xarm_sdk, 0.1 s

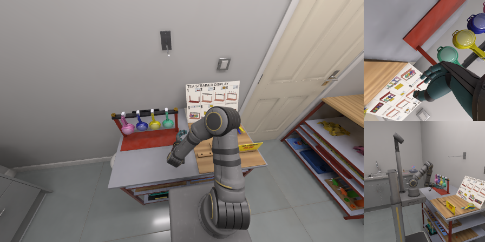R 464 47 942, 52 -84 -18, 82 55 -18, 31, tips 13 18 105, 18 62 106, 3 61 105. Base. Head -8 47. Camera 18 148 1554, 67 -9 -73, -14 -99 0
arm.set_servo_cartesian([463.7, 47.0, 942.4, -134.5, 75.3, 168.4])
arm.set_gripper_position(330)
arm.move_thumb(12.9, 17.6, 104.8)
arm.move_index(18.0, 61.8, 105.7)
arm.move_middle(3.1, 61.0, 105.1)
base.move(0.0, 0.0, 0.0)
head.move(-8.0, 47.1)

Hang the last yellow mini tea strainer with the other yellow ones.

arm.set_servo_cartesian([476.7, -30.6, 948.8, -178.8, 70.0, 104.3])
arm.set_gripper_position(282)
arm.move_thumb(12.9, 21.6, 103.8)
arm.move_index(18.0, 55.8, 104.7)
arm.move_middle(3.1, 58.0, 105.1)
base.move(0.0, -0.2, 0.0)
